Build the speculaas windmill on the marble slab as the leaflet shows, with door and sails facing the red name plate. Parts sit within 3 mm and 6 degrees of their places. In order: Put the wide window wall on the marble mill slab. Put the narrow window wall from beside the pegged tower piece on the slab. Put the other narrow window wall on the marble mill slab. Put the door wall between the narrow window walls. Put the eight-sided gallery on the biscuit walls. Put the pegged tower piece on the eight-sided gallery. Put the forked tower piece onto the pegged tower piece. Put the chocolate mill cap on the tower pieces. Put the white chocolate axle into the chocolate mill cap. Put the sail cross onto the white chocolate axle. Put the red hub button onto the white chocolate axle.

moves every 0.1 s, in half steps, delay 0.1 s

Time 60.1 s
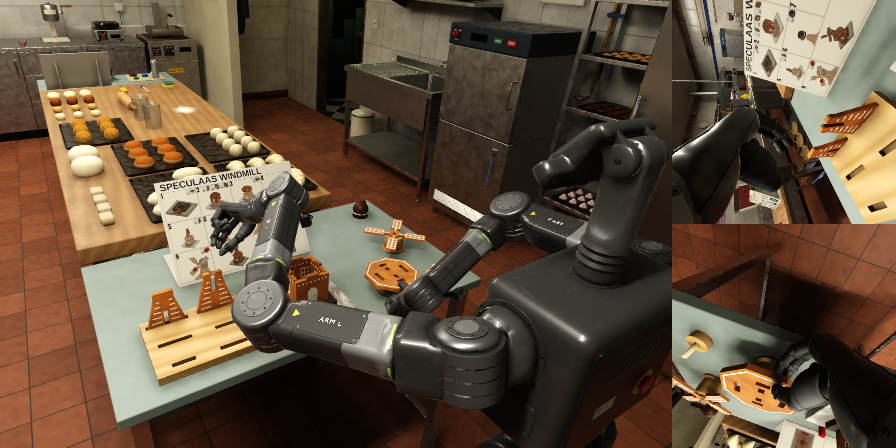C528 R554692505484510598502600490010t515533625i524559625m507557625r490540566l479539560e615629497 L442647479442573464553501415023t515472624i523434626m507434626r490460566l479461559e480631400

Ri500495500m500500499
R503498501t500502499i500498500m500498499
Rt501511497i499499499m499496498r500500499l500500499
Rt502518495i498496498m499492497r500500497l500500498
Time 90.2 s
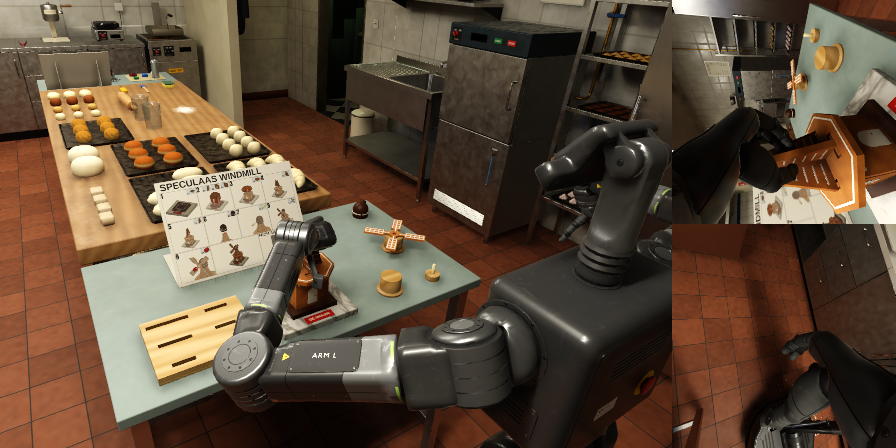C528 R688672540471596501594528479086t515496625i524598625m507597626r490540566l478539559e712616473 L493656497464567565417509445023t515473624i524435625m506434626r490459563l479460556e475641380

Lr500500502l500500502
hold
L502490492
L507472484496498498500r500501501l501500501
L511456479
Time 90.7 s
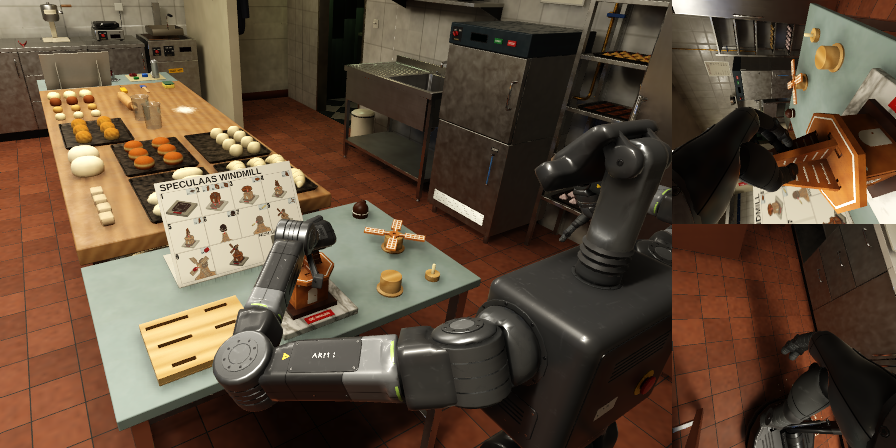C528 R688672540471596501594528479086t515496625i524598625m507597626r490540566l478539559e712616473 L493656497464567565417509445023t515472624i524435625m506434626r490459565l478461559e475641380

L512448477
L499452468
L477456453
L449470439
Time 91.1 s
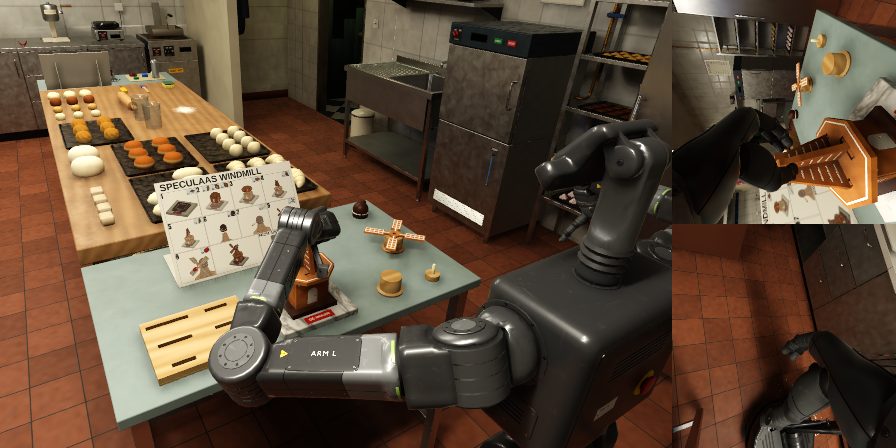C528 R688672540471596501594528479086t515496625i524598625m507597626r490540566l478539559e712616473 L495647493464568564417509444023t515472624i524435625m506434626r490460566l479461559e474637378

L429484428
L419496423
L418504421
L418510418
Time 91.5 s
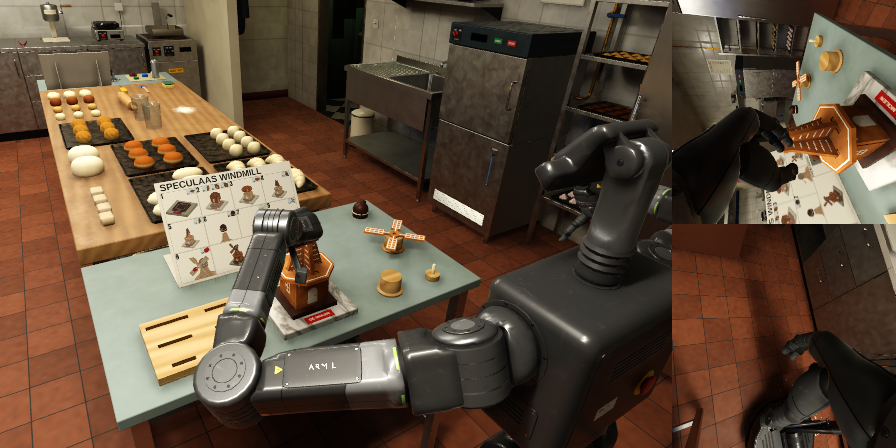C528 R688672539471596501594528479086t515496625i524598625m507597626r490540566l478539559e712616473 L483643480464568564418509444023t515472624i524435625m506434626r490460566l479461559e472634364

L419512416
L427514418
L433512424e512474430
L445508435e511474444
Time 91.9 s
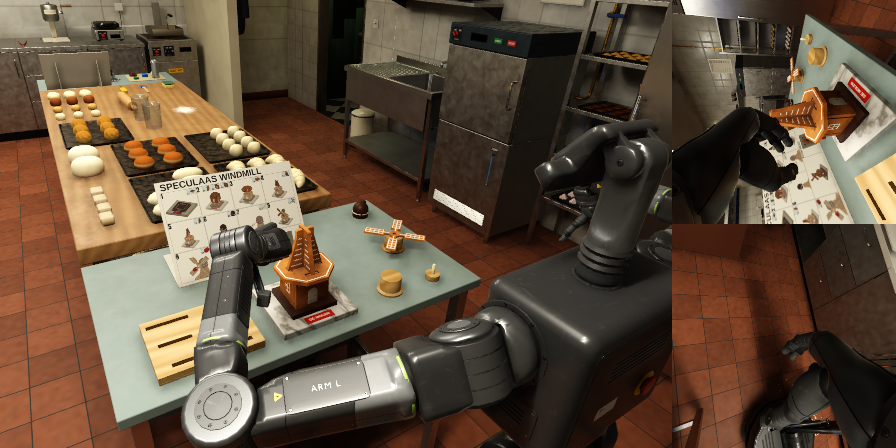C528 R688672539471596501594528479086t515496625i524598625m507597626r490540566l478539559e712616473 L467645464464568564417509444023t515472624i524435625m506434626r490460566l479461559e473631348

L457502451e508478463
L473502470
hold
R500498500
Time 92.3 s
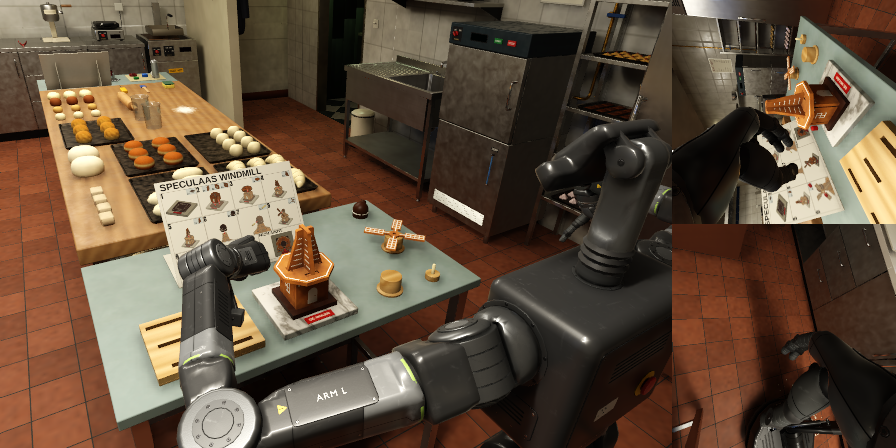C528 R688672539471596501594528479086t515496625i524598625m507597626r490540566l478539559e712616473 L459646454464568564417509444023t515472624i524435625m506434626r490460566l479461559e475627339

hold
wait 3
L500500500
L500502500
hold
